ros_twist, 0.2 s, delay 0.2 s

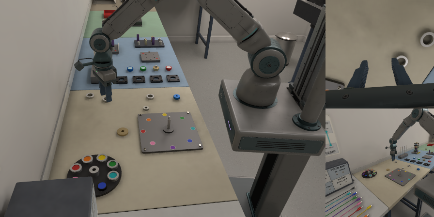R 634 0 910, 0 1 -100, 58 -82 -1, 44. Base. Camera 415 880 1490, 0 -81 -58, -100 -3 5

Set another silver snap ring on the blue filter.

twist: {linear: {x: 0.016, y: -0.062, z: -0.028}, angular: {x: 0.00, y: -0.03, z: -0.11}}
gripper: {position: 0.044}
cmd_vel: {linear: {x: 0.000, y: 0.000}, angular: {z: 0.00}}
